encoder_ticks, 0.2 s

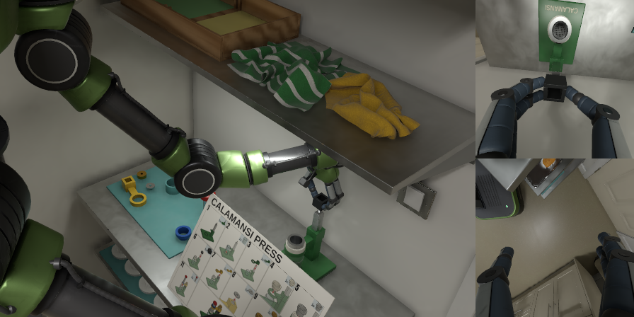R joints 0 39 37 0 -116 0, 601 -220 114, 0 0 -100, 100 0 0, 126, tips 0 -75 146, 12 74 147, -12 74 147. L joints 7 34 67 -40 -110 -69, 653 364 241, 13 7 -99, -58 81 -2, 27, tips 0 22 145, 12 -22 146, -12 -22 146. Torso joints 835. Base. Camera 330 -596 1088, 8 80 -59, 100 -7 4
2047,2492,2468,2048,730,2049,126,0,-75,146,12,74,147,-12,74,147,2126,2434,2812,1592,797,1260,27,0,22,145,12,-22,146,-12,-22,146,835,0,0,2048

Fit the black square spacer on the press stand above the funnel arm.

2047,2492,2468,2048,730,2049,126,0,-75,146,12,74,147,-12,74,147,2128,2435,2777,1601,824,1277,12,0,10,141,12,-9,143,-12,-12,143,835,0,0,2048
